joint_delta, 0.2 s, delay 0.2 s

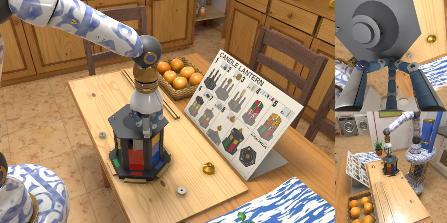R joints -20 19 -44 110 18 57 50, 451 -113 209, 1 2 -100, 14 -99 -2, 2, tips 0 -12 144, -1 1 138, -11 9 144. Torso joints 499. Base. Camera -13 -537 763, 63 48 -61, 62 -78 3

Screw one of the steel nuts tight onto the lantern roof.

R492510488500513496567501t500501500i508503504m504495498 B500500500
